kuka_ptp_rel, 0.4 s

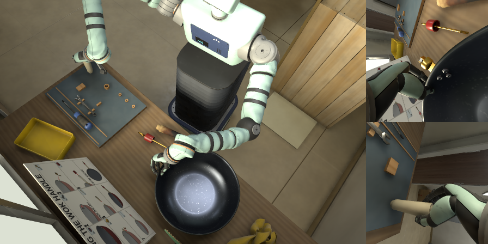R joints 134 80 -135 113 -145 113 -125, 478 -439 110, -44 -37 -82, 64 -77 0, 29, tips 13 19 105, 18 60 105, 3 60 105. L joints 76 36 -31 75 86 -91 -31, 701 139 82, 46 28 -84, -11 96 26, 0, tips 13 -34 103, 18 -43 105, 3 -43 103. Torso joints 129. Base. Camera 905 305 1070, -39 -20 -90, -55 83 6

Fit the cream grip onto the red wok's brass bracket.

R: GRIP(11.6)
R: SET_thumb({thumb_x 0.4, thumb_y 4.6, thumb_z -1.6})
R: SET_index({index_x -0.4, index_y -2.7, index_z -0.6})
R: SET_middle({middle_x 0.0, middle_y -1.7, middle_z 0.1})
L: GRIP(0.4)
